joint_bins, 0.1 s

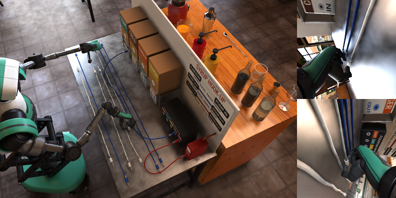R joints 47 16 -37 82 -17 -92 7, 612 -252 804, -9 -73 -68, 99 0 -13, 10, tips 18 29 106, 18 65 107, 6 43 74, -10 40 66, -21 39 60. L joints 49 46 -32 71 9 -64 -2, 631 534 814, -6 72 -69, -100 0 10, 9, tips 18 -30 106, 18 -64 108, 6 -43 74, -10 -40 66, -21 -39 60. Torso joints 202. Base. Camera 436 -936 2192, 23 51 -83, 91 -42 0

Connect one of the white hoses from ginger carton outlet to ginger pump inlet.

128 128 128 128 128 128 128 62 127 123 129 127 134 128 128 128 128 128 128 128 128 128 128 128 128 128 128 128 128 128 63 128 132 129 128 122 128 128 128 128 128 128 128 128 128 128 128 128 128 128
